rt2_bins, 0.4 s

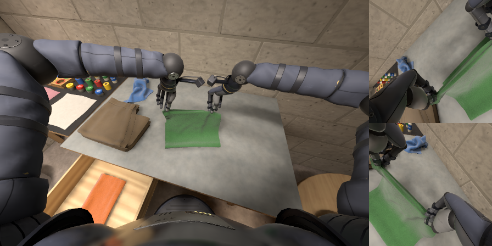R 529 -128 940, -28 7 -96, 91 34 -24, 0, tips 17 39 124, 22 53 126, 8 49 126, -13 48 121, -28 49 110. L 518 79 963, -31 26 -91, -95 -4 31, 0, tips 17 -38 125, 22 -50 126, 8 -47 126, -12 -46 121, -27 -49 109. Base. Head 0 53. Camera 124 0 1367, 61 0 -80, 0 -100 0

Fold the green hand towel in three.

0 152 130 106 130 124 128 255 128 128 128 128 128 128 128 128 128 128 128 128 128 128 128 155 131 104 126 123 127 255 128 128 128 128 128 128 128 128 128 128 128 128 128 128 128 128 128 128 128 128
